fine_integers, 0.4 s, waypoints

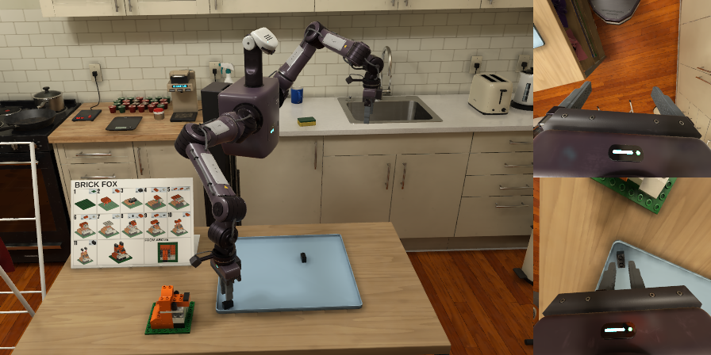R 206 -729 56, 0 0 -100, -74 67 0, 22. L 499 118 354, 0 0 -100, 0 100 0, 110. Base. Camera 674 -1755 993, -28 85 -44, 95 30 -2
20625,-72925,5614,12733,-28704,-36,2237,49872,11774,35440,0,-31389,-30,11000,0,0,0

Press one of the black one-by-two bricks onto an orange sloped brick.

20627,-72936,5332,12784,-28701,-22,2237,49829,11803,35445,0,-31391,-23,11000,-2,6,1
